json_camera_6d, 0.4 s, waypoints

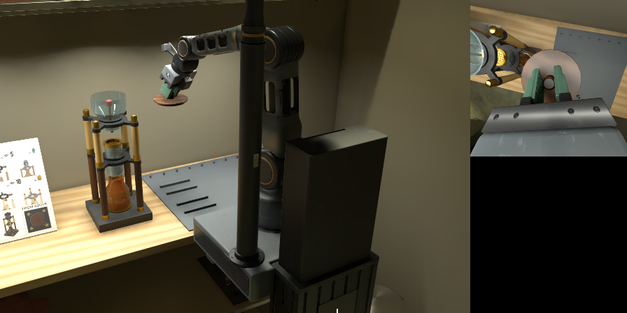R -208 -207 1603, -44 59 67, 65 -30 70, 21. Base. Camera 880, 2 -91 -41
{"arm": {"position": [-0.208, -0.207, 1.603], "rotation": [-0.619, -0.744, 0.250, 0.648, -0.305, 0.698], "gripper": 0.021}, "base": [0.000, 0.000, 0.000]}

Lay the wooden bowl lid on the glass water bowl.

{"arm": {"position": [-0.316, -0.253, 1.527], "rotation": [-0.700, -0.699, 0.145, 0.512, -0.350, 0.785], "gripper": 0.000}, "base": [0.000, 0.000, 0.000]}
